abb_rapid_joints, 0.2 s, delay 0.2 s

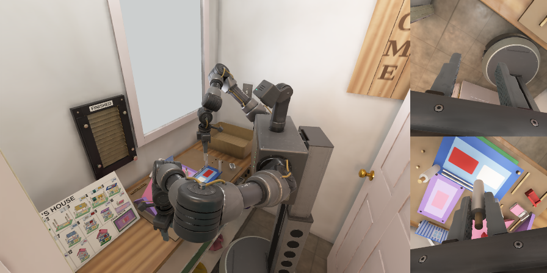R joints 133 15 -110 126 -59 29 3, 392 -102 324, 0 0 -100, -31 95 0, 17. L joints 127 51 -128 120 -72 16 -32, 448 369 242, 0 -1 -100, -11 -99 1, 46. Torso joints 760. Base. Camera 217 827 924, 16 -86 -48, -98 -18 -1
T_ROB_R: MoveAbsJ [133.0,15.2,-110.1,125.9,-58.9,29.0,3.1], vmax, fine, tool0;
T_ROB_R: g_MoveTo 17.0;
T_ROB_L: MoveAbsJ [126.9,50.8,-127.6,119.8,-72.1,15.8,-32.1], vmax, fine, tool0;
T_ROB_L: g_MoveTo 46.2;
Set_torso [759.5];
Set_base [0.0,0.0,0.0];

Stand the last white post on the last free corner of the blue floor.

T_ROB_R: MoveAbsJ [128.2,1.2,-108.5,115.4,-57.2,27.2,7.6], vmax, fine, tool0;
T_ROB_R: g_MoveTo 9.0;
T_ROB_L: MoveAbsJ [126.9,50.7,-127.6,119.7,-72.0,15.9,-32.1], vmax, fine, tool0;
